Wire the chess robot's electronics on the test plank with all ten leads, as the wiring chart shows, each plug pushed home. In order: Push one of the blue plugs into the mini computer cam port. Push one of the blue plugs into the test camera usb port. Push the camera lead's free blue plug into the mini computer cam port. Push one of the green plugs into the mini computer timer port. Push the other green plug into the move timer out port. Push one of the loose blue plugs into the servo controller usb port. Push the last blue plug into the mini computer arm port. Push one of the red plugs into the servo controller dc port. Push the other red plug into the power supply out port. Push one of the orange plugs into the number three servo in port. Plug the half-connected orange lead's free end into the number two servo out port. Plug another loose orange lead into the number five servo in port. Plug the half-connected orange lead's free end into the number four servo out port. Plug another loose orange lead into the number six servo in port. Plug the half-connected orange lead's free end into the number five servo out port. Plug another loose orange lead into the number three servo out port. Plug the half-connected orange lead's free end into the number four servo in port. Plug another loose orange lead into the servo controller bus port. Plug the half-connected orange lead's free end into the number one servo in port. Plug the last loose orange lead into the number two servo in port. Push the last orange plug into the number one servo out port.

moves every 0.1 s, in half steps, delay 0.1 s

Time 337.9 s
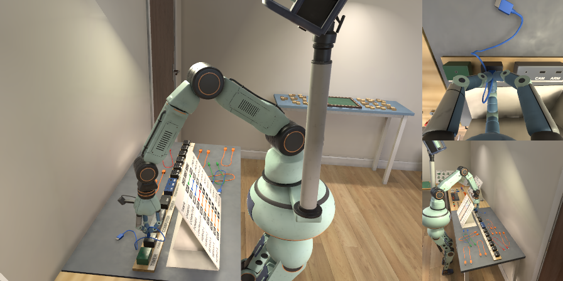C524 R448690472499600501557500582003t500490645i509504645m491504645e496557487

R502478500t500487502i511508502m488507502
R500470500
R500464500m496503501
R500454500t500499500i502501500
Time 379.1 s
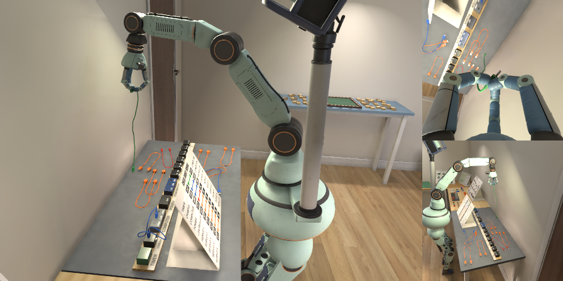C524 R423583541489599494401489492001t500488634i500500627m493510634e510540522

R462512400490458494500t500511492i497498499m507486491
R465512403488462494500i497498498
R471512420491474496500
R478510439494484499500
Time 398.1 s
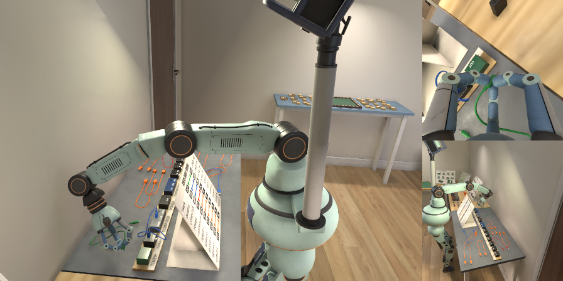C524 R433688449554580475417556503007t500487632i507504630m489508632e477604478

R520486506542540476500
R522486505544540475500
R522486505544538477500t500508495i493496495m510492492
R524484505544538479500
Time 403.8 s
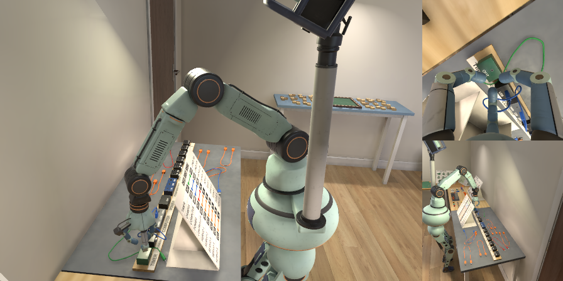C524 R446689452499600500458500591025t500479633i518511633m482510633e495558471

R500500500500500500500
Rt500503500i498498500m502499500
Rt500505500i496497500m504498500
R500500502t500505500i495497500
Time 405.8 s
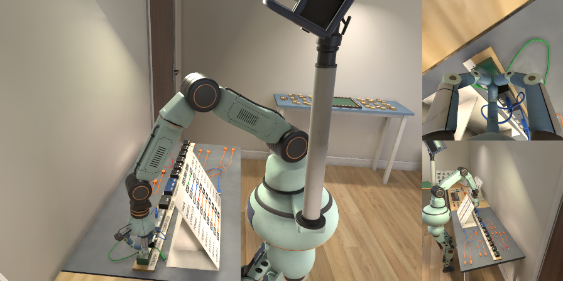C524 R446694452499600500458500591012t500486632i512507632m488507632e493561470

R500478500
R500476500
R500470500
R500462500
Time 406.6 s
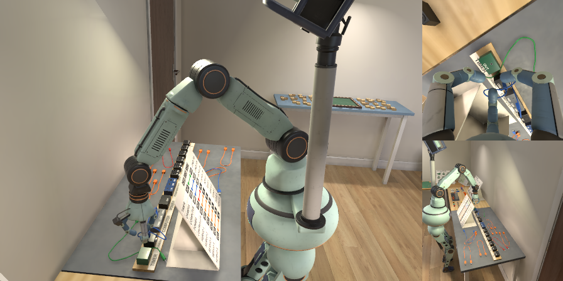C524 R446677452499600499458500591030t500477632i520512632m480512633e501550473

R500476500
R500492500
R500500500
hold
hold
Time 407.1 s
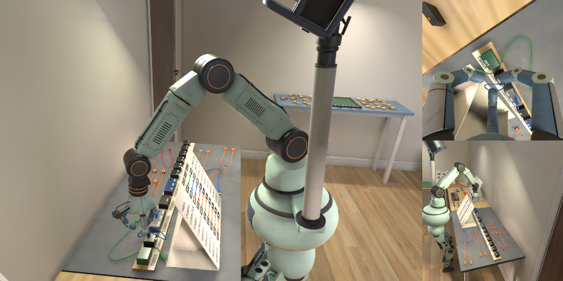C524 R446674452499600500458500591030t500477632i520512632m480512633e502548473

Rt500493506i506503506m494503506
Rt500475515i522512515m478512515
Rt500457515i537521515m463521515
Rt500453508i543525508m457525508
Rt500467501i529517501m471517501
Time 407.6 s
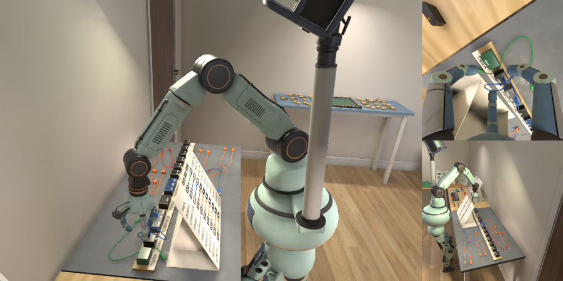C524 R446674452499600500458500591092t500445649i547527649m453527649e502548473

Rt500481497i517510497m483510497
hold
hold
hold
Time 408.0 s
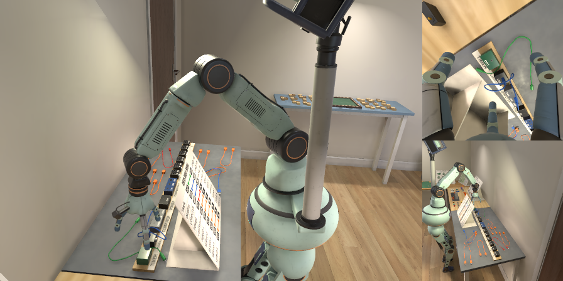C524 R446674452499600500458500591142t500418647i570540647m430540647e502548473

R498476509500506500500t500506501i495497500m505497500
R493456522500516500500t500515500i490494500m510494500
R483478551500534500500t500513500i490494500m510494500
R476516575501554498500t500509499i491495499m509495499
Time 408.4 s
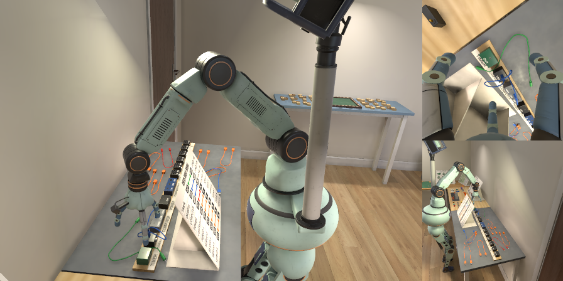C524 R445668455499600499466500594129t500428647i563536647m437536647e504545477

R474532580502564500500t500505500i491495500m509495500
R474530574504564499500t500504500i490494500m509495500
R479526567504564499500t500505500i490494500m510494500
R482526562504564501500t500506500i490494500m510494500
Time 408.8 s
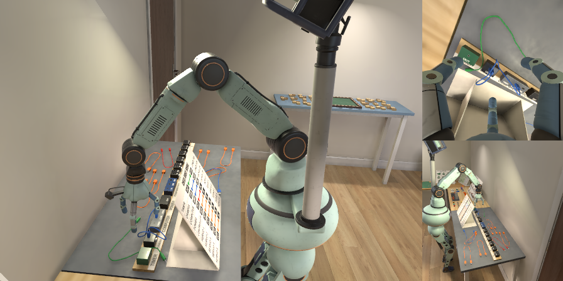C524 R440675472501600501512499599107t500436647i552530647m448530647e498550484

R480526562502564501500t500508500i490494500m510494500
R480526562502564501500t500508500i490494500m510494500
R480526562504566501500t500509500i490494500m510494500
R480526562505564503500t500508500i489494500m510494500
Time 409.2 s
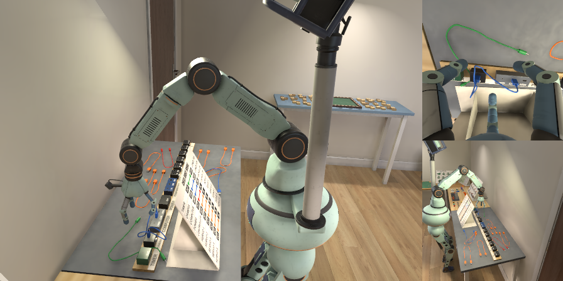C524 R436680486501600502558498582082t500445647i540523647m460523647e493555490

R480526564505564503500t500508500i489494500m511494500
R478528571503566503500t500511500i489494500m511494500
R475536578502562501500t500512500i489494500m511494500
R475544578504558501500t500512500i495497500m505497500
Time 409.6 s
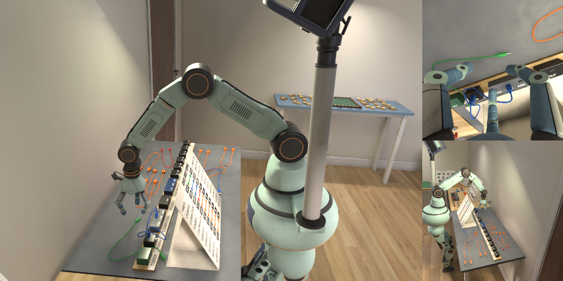C524 R431686501501600504590497544056t500457647i528516647m472516647e489563498

R483552551502540501500t500512500i495497500m505497500
R493554522503518503500t500512500
R499534504502506501500t500502499i495497498m505497498
Rt500504498i492495497m509495497
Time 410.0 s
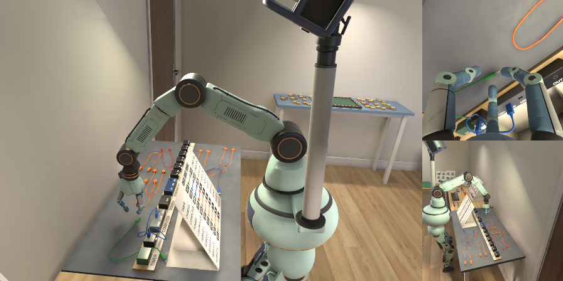C524 R428697510502600505598497521037t500472647i522512647m478513647e485571502

Rt500502499i498499499m502499499
Rt500506499i496498499m504498499
Rt500507499i495497498m504497498
Ri495497498m505497498
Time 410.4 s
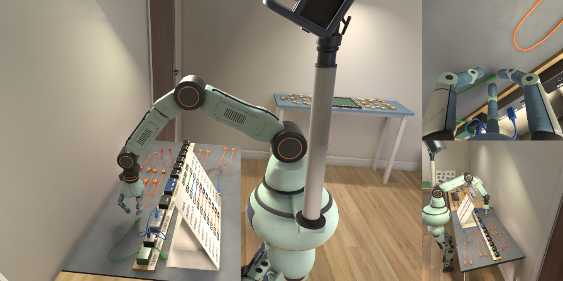C524 R428697510502600505598497520026t500475645i517510645m483510645e485571502

Rt500498501i504502501m497502501
Rt500497502i508504503m493504503
Ri507504503
hold
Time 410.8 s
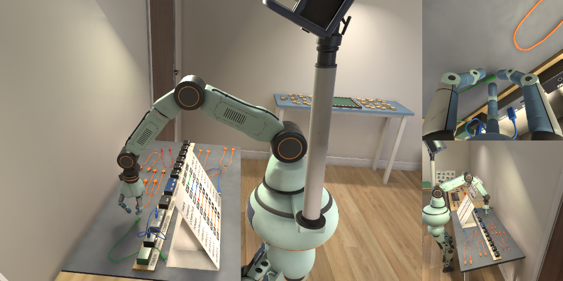C524 R428697510502600505598497520029t500476646i519510646m481511646e485571502

hold
Rt500502501i502501499m502499500
hold
Rt500502501i502501500
Rt500503500i503502500m502499500
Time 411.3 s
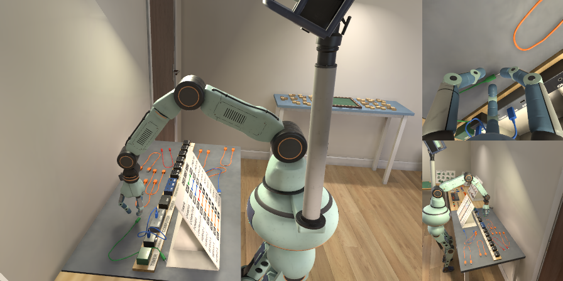C524 R428697510502600505598497520030t500477648i522512646m481511646e485571502

Rt500504500i503502501
Rt500504499i503502500m502499500
Rt500505499i503502500m502499500
Ri503502500
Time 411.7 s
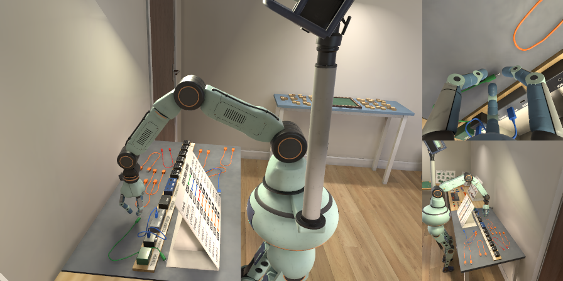C524 R428697510502600505598497520028t500482647i525514646m483510647e485571502

Ri503502500m502499500
Ri504502500m502499500
Ri504502500
Ri504502500m502499500
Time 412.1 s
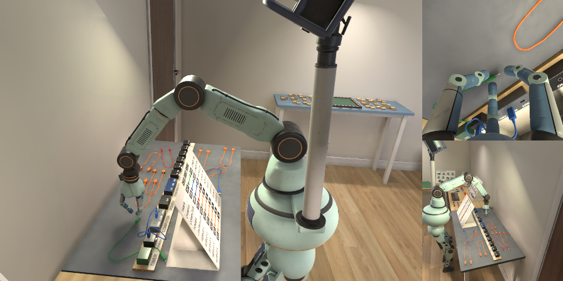C524 R428697510502600505598497520028t500484646i529517646m485509647e485571502

R501502496i503502500
R505508476
R511516458
R510520465
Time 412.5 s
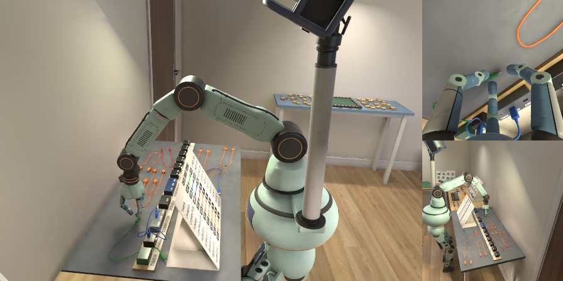C524 R429699506502600505598497520030t500484646i532518646m486508647e484571499

R504522483
R501520496
R500516498
R500512500
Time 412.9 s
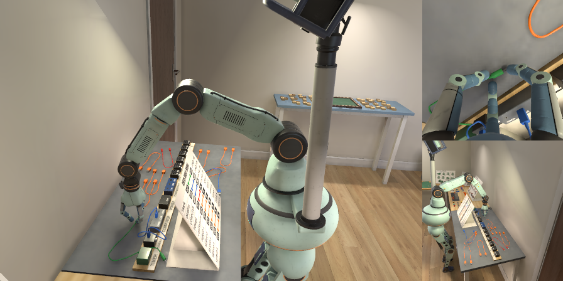C524 R430703503502600505598497520030t500484646i532519646m486508647e483574498

R500508500
hold
hold
Ri500500501
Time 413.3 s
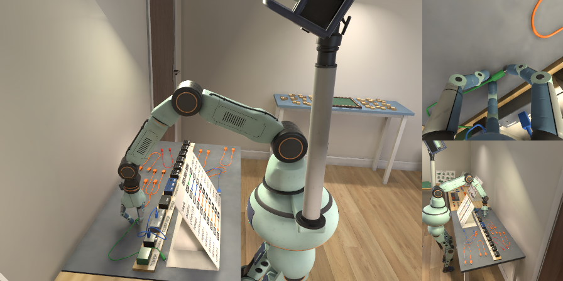C524 R430704503502600505598497520030t500484646i532519646m486508647e483575498

hold
hold
R500502500
hold
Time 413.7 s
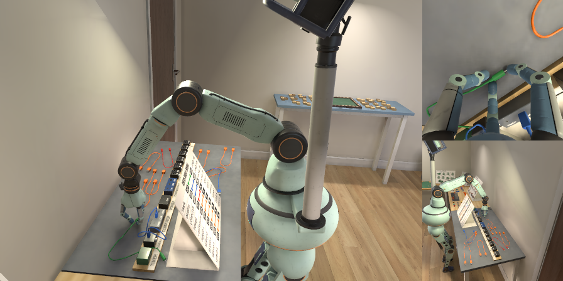C524 R430705503502600505598497520030t500484646i533519647m486508647e483575498

R500502500i500500499
hold
hold
hold
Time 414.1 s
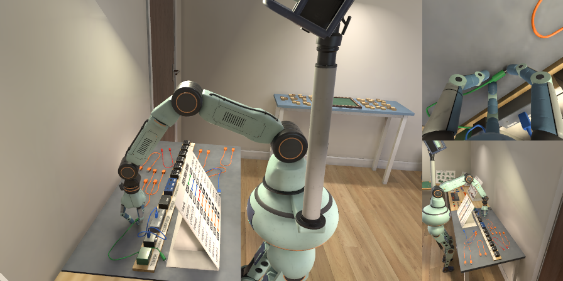C524 R430705503502600505598497520030t500485646i533519646m486508647e483575498

Rt500500501
Rm502499500
Rt500503500
Rt500503500
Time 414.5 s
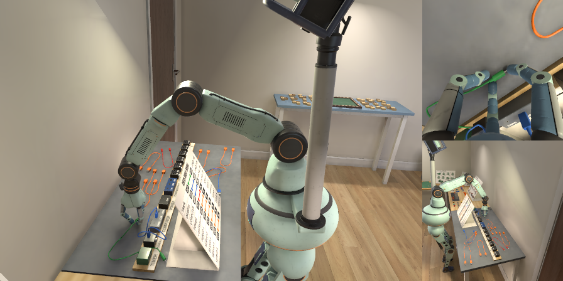C524 R430705503502600505598497520029t500485647i533519646m487507647e483575498

Rt500503500m502499500
Rt500503500m502499500
Rt500503500m502499500
Rt500503499m502499500
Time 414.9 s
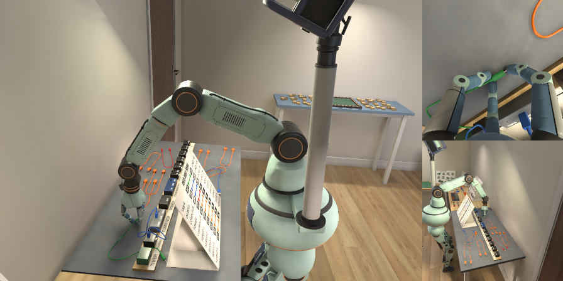C524 R430705503502600505598497520025t500489647i533519646m489506647e483575498

Rt500504499m502499500
Ri500500501
Rt500503500i499499501m502498500
Rt500501500i498499501
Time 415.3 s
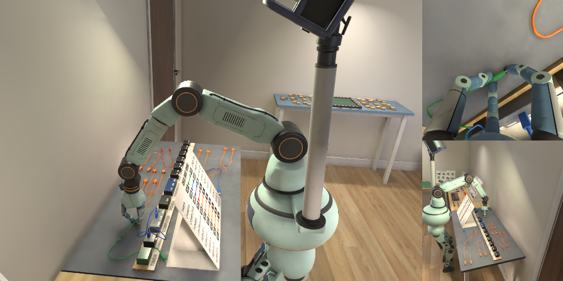C524 R430705503502600505598497520023t500491647i533519647m490506647e483575498

hold
Rt500500499i498499500m502497499
R500502500502500500500t500498499i498499499m503497498
R500502500504500499500
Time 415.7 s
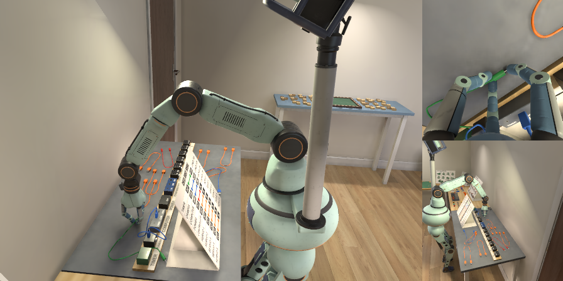C524 R430705503502600506598497520023t500489647i532518647m490505647e483575498

R498502500
Rt500502500i501501500m502500500
Rt500503500m503501500
Ri502501500
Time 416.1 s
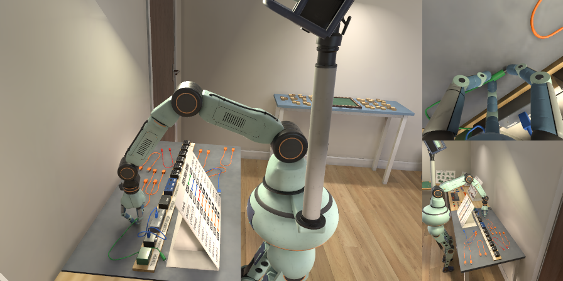C524 R429705503502600507598496520023t500489647i532519647m491505647e483575497

Rt500504500i501500500m504501499
Rt500504499m504500498
Rt500501499i499499500m501498499
Rt500502499i499500500
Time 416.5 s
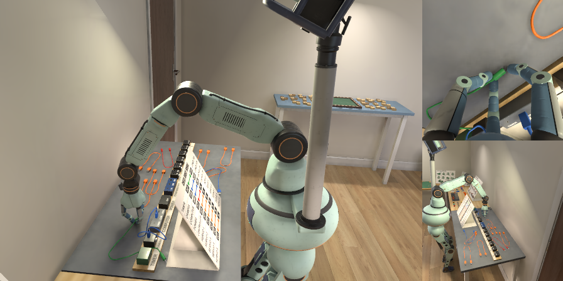C524 R429705503502600507598496520023t500491647i534519647m492507647e483575497

Rt500505498i495497499m505494497
Rt500509496i490495497m509493494
Rt500509496i489494497m510492494
Rm510492494
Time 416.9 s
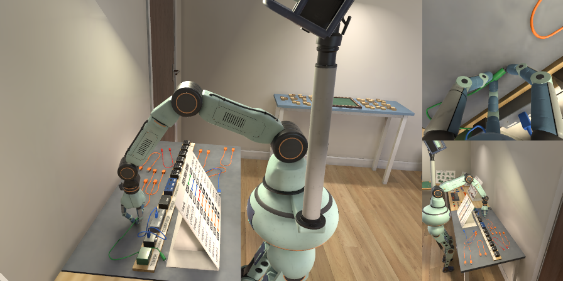C524 R429705503502600507598496520018t500492646i529517645m493507646e483575497

Rt500508496
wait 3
R500500500
hold
R500498500
R500496500
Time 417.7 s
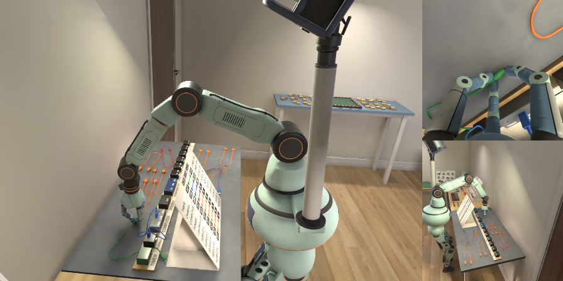C524 R430704503502600507598496520017t500492646i528516645m493507646e483575497

R500494500
R500494500
Rt500506497i499499500m506493496
hold
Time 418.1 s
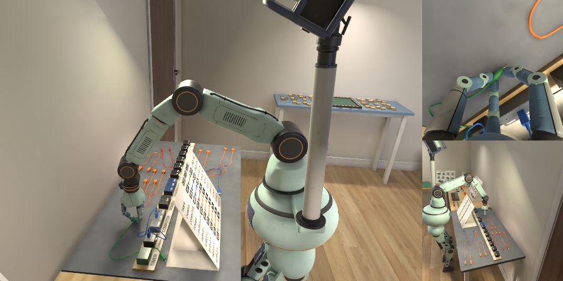C524 R430703503502600507598496520014t500493646i525515645m494507646e483574497

hold
R500498500t500507497i499499500m507492496
R500496500t500508496i498499499m508492495
R500496500
R500496500i497498499
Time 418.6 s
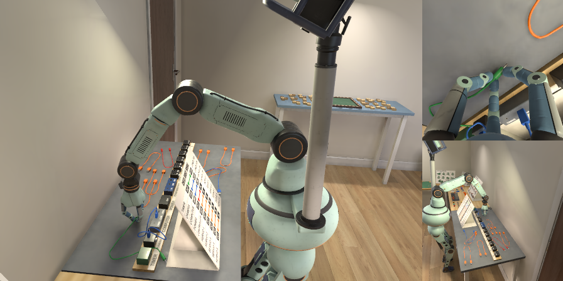C524 R430703503502600507598496520014t500493647i525515645m494507647e483574497

R500496500
R500496500
R500496500
R500496500
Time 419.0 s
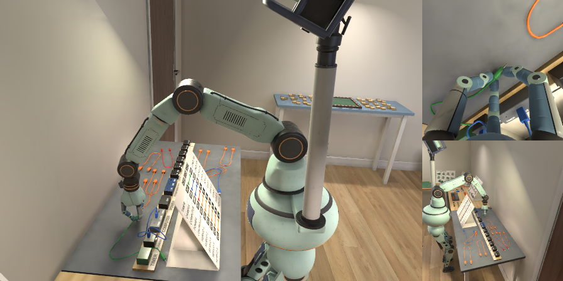C524 R430702503502600507598496520014t500493646i525514645m494507647e483573497

R500496500
R500496500
hold
hold
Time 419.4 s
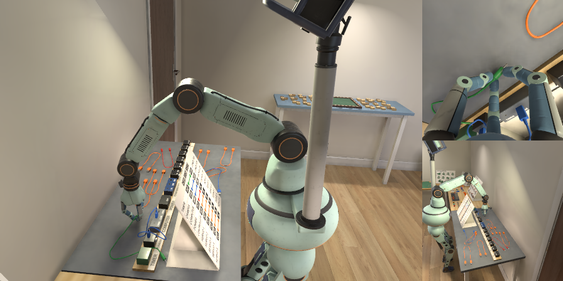C524 R430701503502600507598496520014t500493646i525514645m494507647e484572497

hold
R500500500501482498500
R500498498501462496500
R500496498501446496500
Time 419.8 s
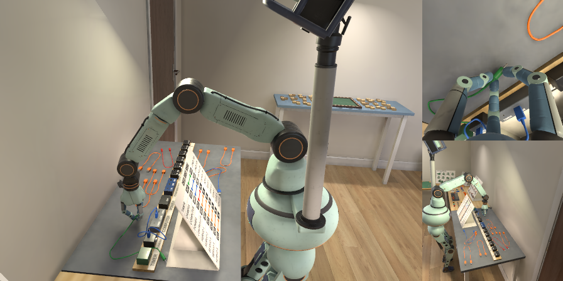C524 R430701503503600508594495534014t500493646i525514645m494507647e484573497

R500496498503436493500t500509496m509491494
R500496500502434491500t500510496i495497499m510490494
R500498500502432491500t500511495i494497498m511490492
R500498498502434491500t500511494i493496498m512489492
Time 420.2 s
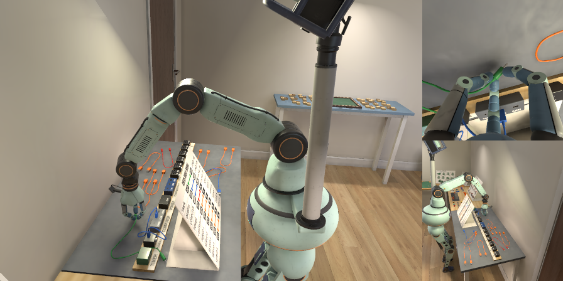C524 R430700503504599511566489574014t500493647i525514645m495507647e484572496

R500496498502434491500t500512494i492496497
R500496498502434491500m512489492
R500496498502432489500
R500496498501432487500
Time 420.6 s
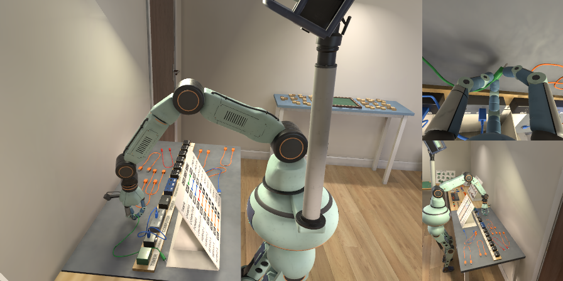C524 R429699503504599515521484596013t500494647i525515645m495507647e484572494

R500496500501434487500
R500498500501434487500
R500496498501434487500
R500496498501434487500
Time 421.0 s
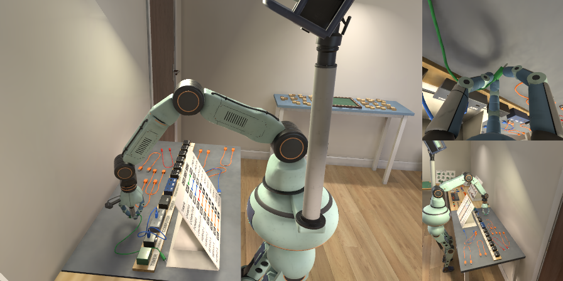C524 R429698503505598519471484594013t500494647i525515645m496507646e484572493

R500496498501434485500
R500498498503436485500
R500498498503436485500
R500496498500434484500
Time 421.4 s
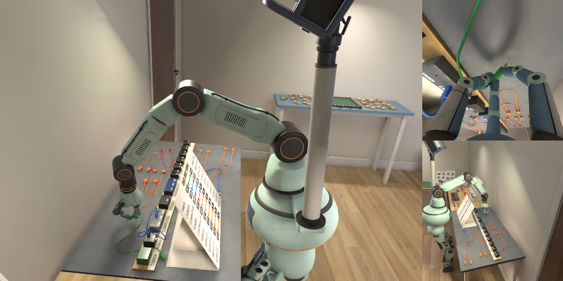C524 R429698502506597523428488568013t500495647i526515645m496507646e484573491

R500496500500434482500
R500496500500436482500
R500496498500436484500
R500496498502436481500
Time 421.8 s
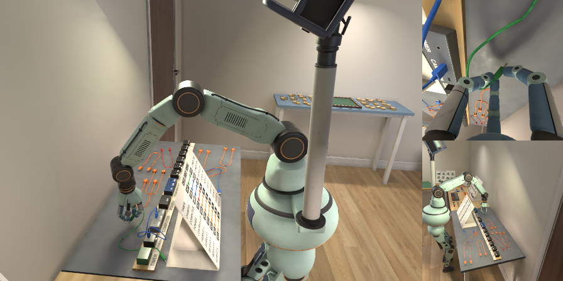C524 R429697502506596526403500525013t500495647i526515645m496507646e484573490

R501498498501436479500
R500498498499434480500
R500496500499436480500
R500496500501436479500
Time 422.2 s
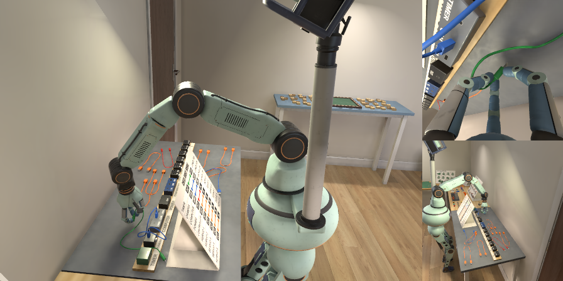C524 R429696502507595530404515476012t500495646i526515645m496507646e484573488

R500498498501436477500
R500498498501436477500
R500496498499438478500i491495497
R500496498498436476500
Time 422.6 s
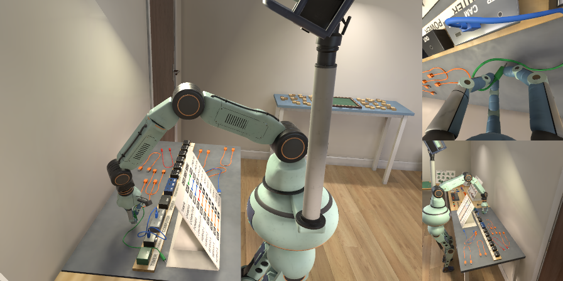C524 R429695502508594534429529436011t500496646i526515645m497506646e483574487

R500496498500436475500m510490493
R500498498500438475500
R500496498500438473500
R500496498500438473500
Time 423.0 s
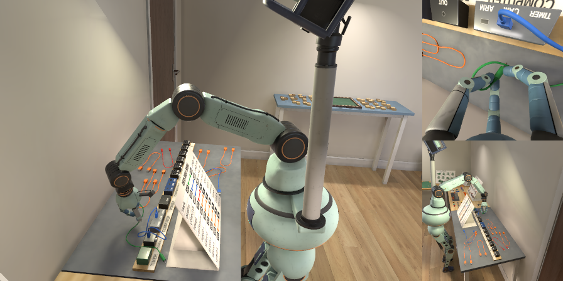C524 R429695502509592538473539412012t500496646i526515646m497506646e483574485

R500496498498438474500
R500496498498438472500
R500496498499438471500
R500498498499440471500
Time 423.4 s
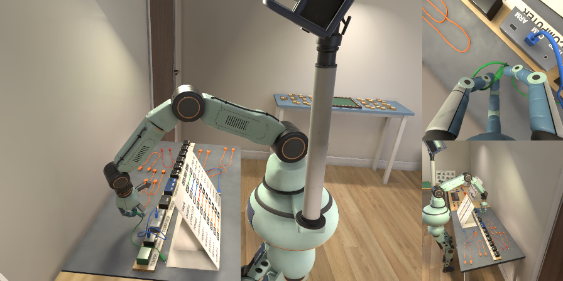C524 R429694501509591541525538411012t500496646i526515646m497506646e483575484

R500498498498440472500
R500496498497440470500
R500496498499440469500
R500498498499440469500
